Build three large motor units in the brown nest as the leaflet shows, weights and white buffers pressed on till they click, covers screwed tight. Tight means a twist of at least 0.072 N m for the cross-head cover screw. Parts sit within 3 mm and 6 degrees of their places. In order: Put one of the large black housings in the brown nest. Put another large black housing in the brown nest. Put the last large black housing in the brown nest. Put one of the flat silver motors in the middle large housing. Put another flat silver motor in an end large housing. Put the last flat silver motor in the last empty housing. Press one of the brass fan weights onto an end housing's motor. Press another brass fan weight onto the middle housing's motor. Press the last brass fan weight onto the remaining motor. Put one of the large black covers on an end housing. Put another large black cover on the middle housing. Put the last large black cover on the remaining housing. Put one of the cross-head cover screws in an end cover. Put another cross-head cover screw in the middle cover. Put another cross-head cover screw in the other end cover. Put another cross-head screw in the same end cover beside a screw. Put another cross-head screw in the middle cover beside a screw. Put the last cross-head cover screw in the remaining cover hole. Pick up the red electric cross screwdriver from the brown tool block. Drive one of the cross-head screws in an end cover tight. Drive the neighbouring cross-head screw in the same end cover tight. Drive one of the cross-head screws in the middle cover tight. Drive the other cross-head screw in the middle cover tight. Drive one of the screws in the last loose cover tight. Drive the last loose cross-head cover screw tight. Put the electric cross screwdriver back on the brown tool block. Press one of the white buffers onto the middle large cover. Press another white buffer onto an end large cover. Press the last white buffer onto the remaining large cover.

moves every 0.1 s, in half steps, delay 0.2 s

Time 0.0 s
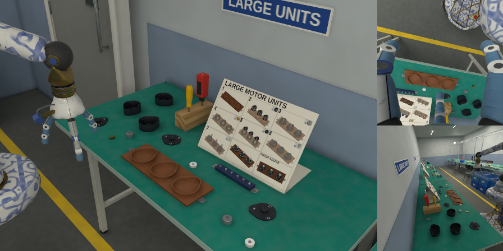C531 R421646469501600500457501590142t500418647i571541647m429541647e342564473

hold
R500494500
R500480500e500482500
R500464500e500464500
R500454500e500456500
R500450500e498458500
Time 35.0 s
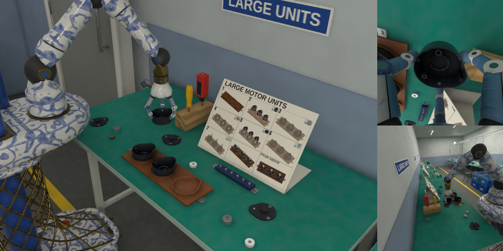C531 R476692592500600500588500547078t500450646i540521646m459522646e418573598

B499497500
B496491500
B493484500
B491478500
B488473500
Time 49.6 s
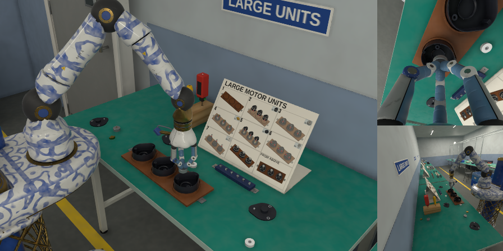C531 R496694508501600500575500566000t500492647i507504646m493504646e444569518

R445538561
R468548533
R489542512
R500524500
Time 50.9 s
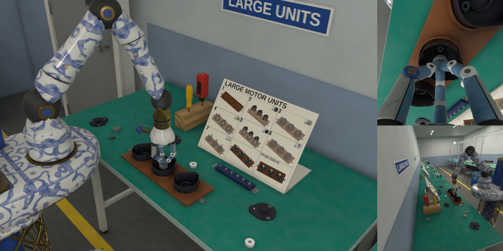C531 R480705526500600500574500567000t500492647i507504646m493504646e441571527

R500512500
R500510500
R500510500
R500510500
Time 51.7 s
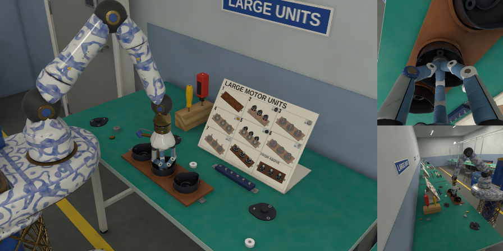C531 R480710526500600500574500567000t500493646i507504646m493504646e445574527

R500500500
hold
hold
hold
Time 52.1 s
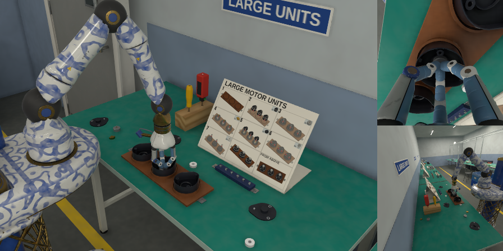C531 R480710526500600500574500567000t500493647i507504646m493504646e444574527

Rt500502499i498498499m502498499
Rt500501500i499500500m501500500
Rt500499500i501501500m499501500
Rt500498500i502501500m498501500
Rt500497500
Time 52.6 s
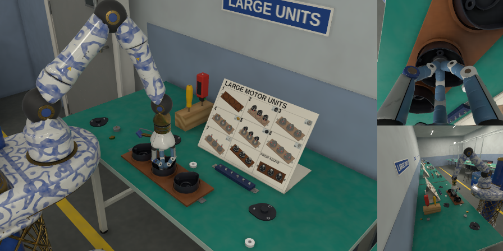C531 R480710526500600500574500567001t500492647i508505647m492505647e444574527

Rt500497500i503501500m497501500
Rt500494500i504502500
Rt500494500m497501500
Rt500497500i502501500m498501500
hold
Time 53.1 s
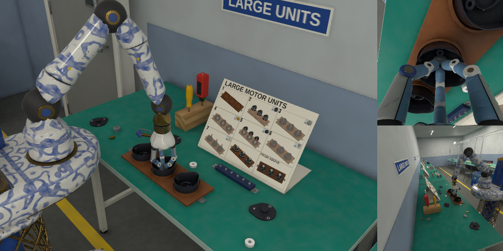C531 R480710526500600500574500567009t500487647i511507646m490506646e444574527

R500488500t500501500
R500468500
R494446510t500495500i505503500m495503500
R483424527t500490500i509505500m491505500
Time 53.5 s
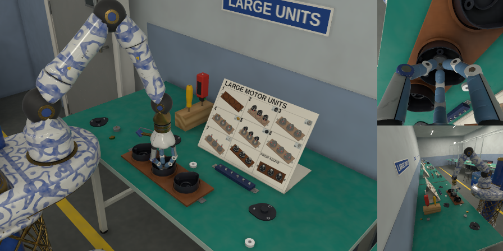C531 R480709526500600500574500567012t500486647i512507647m488507646e444573527

R465432554
R448462586
R437494603
R435514607
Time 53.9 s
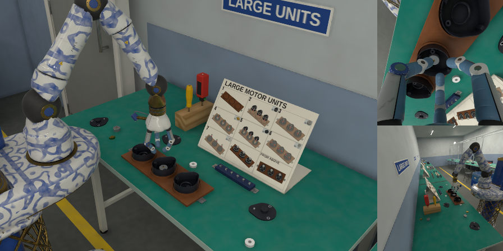C531 R475694535500600500574500567029t500477647i519511646m480511646e431565528

R435524607
R435526605
R433526605
R433526607e457530564
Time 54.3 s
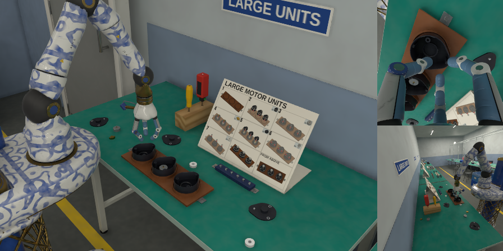C531 R461698558500600500574500567032t500476647i521512647m479512647e422566539

R435526603
R439526599
R450524580
R465522556
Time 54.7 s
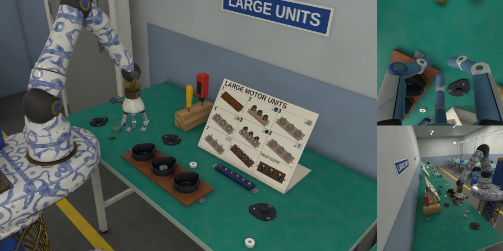C531 R447703581500600499574501567032t500476647i521512647m479512647e413572553

R480514531
R493506514
hold
R500500498500500500500
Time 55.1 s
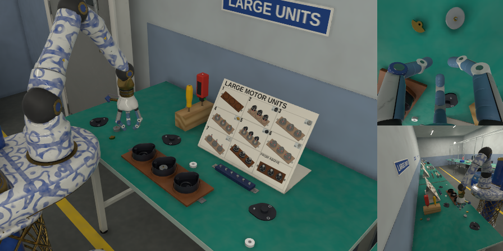C531 R440707592500600500574500567032t500476647i521512647m479512647e408577560

hold
hold
R485498511
R467496524
R444496539
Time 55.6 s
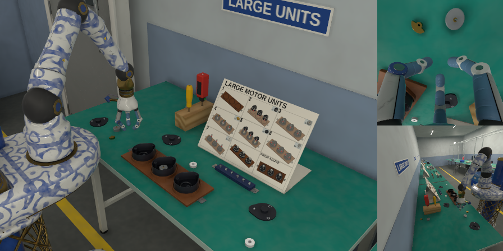C531 R440707592500600500575500567032t500476647i521512647m479512647e408577560

R432496549
R440500543
R461506530
R481506513
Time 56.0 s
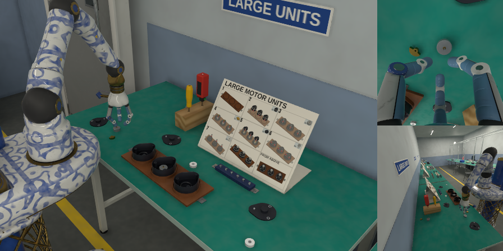C531 R428707601500600500574500567032t500476647i521512647m479512647e400578562

R494502504
hold
hold
R500502500t500505500i495497500m505497500
R500506500i491495500m509495500
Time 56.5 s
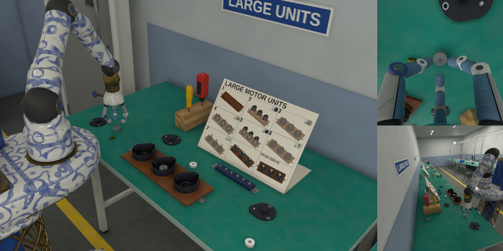C531 R424708604500600500574500567032t500476647i521512647m479512647e396580564

R500510500t500505500i496497500m504498500
R500510500t500505500i495497500m505497500
R500510500t500505500
R500512500t500502499i496498498m504498498
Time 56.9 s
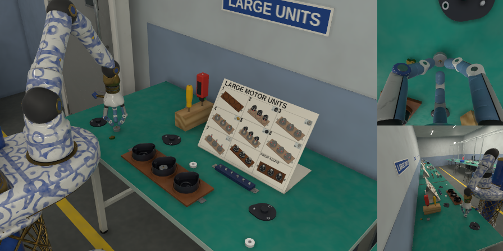C531 R424709604500600500574500567019t500481647i515509647m485509647e397581565

R500512500t500503498i494497497m506497497
R500510498t500501500i499500500m501500500
R500506498i501501501m499501501
R500506500
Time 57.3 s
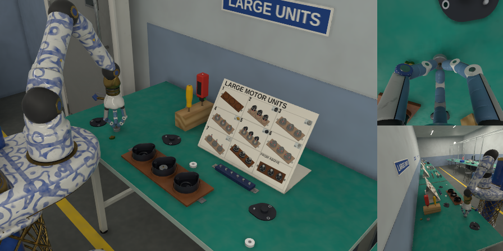C531 R424712604500600500574500567010t500485646i511506645m489506645e397582566

hold
R500504500
R500504500
R500504500
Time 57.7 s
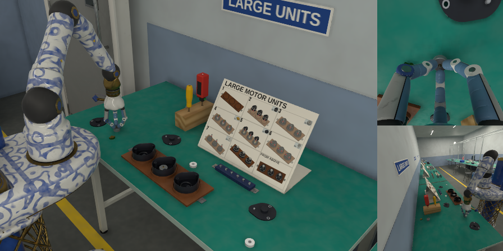C531 R424713604500600500574500567011t500486646i512507646m489507646e398583566

R500500500
Ri501500501m499500501
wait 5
Rt500502500i498498500m502499500
Rt500505500i496497500m504497500
hold
Rt500505500i496498500m504497500
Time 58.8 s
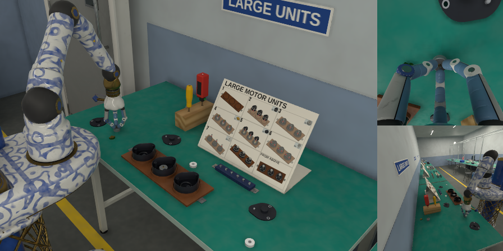C531 R424713604500600500574500567009t500487646i511506647m489507647e398583566

Rt500505500i496498500m504498500
Rt500505500i496498500m501500500
Rt500502498i496498497m504498497
Rt500502497m505497496
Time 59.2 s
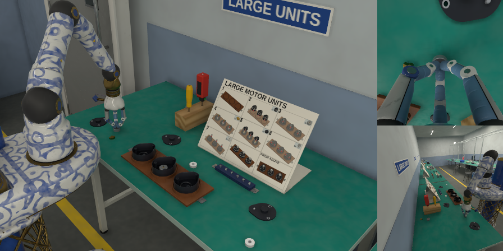C531 R424713604500600500574500567000t500492647i507504647m493504647e398583566

Ri497497497
Rt500502499i497498498m504497498
Rm503498499
hold
